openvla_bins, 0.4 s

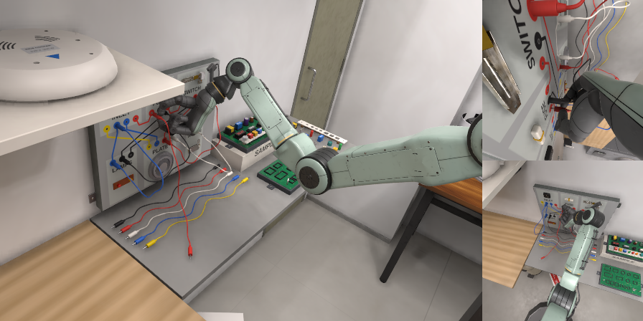R -234 -118 1025, -96 10 -28, -6 86 50, 0, tips 21 42 129, 24 66 132, 8 54 77, -13 52 68. Base. Camera 790, 13 -82 -55

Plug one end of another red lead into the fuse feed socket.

126 127 130 128 128 128 0 128 128 128 128 128 128 128 128 127 128 128 128 128 128 128
